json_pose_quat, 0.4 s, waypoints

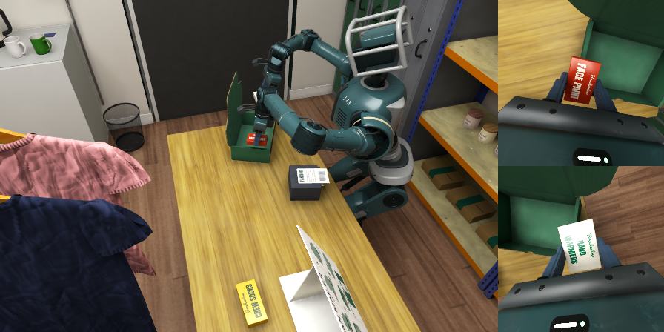R 458 -109 954, 29 12 -95, 38 -92 0, 57. L 448 160 930, 17 0 -99, 0 -100 0, 48. Base. Camera 270 1274 1884, 14 -70 -70, -98 -17 -2
{"right": {"position": [0.458, -0.109, 0.954], "rotation": [0.029, -0.969, -0.192, -0.156], "gripper": 0.057}, "left": {"position": [0.448, 0.160, 0.930], "rotation": [0.001, -0.996, -0.001, -0.086], "gripper": 0.048}, "base": [0.000, 0.000, 0.000]}

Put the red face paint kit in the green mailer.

{"right": {"gripper": 0.055}, "left": {"position": [0.494, 0.078, 0.912], "rotation": [0.000, -0.996, -0.006, -0.090], "gripper": 0.046}}
